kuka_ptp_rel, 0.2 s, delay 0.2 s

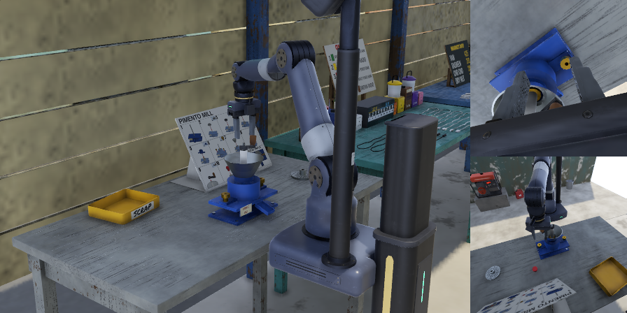R joints 23 39 61 -1 80 -4, 549 -209 246, -1 -1 -100, -32 -95 1, 51. Torso joints 520. Base. Camera -799 1441 817, 62 -73 -29, -77 -64 -1

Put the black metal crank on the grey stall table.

PTP_REL {A1 -1.98, A2 -5.71, A3 4.17, A4 0.33, A5 1.19, A6 16.61}
